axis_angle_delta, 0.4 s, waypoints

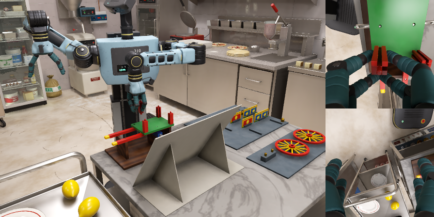R 263 -396 364, 0 0 -100, 0 100 0, 112, tips 19 -66 131, 19 66 131, -19 66 131, -19 -66 131. L 398 -33 195, -2 0 -100, 96 27 -2, 12, tips 18 14 130, 19 -14 130, -19 -6 127, -19 5 127. Base. Camera 1523 -227 645, -90 25 -37, 28 96 -2

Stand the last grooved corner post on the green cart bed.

right position: 0.0 0.0 0.0; rotation: 0.73 -0.64 0.24 0.1
left position: 0.4 -3.5 -3.8; rotation: -0.10 -0.23 0.97 4.1; gripper: 0.0; thumb: 0.0 -1.4 -0.6; index: 0.0 2.3 -1.1; middle: 0.0 1.3 -0.7; ring: 0.0 -1.3 -0.7
base: 0.0 -0.1 0.0
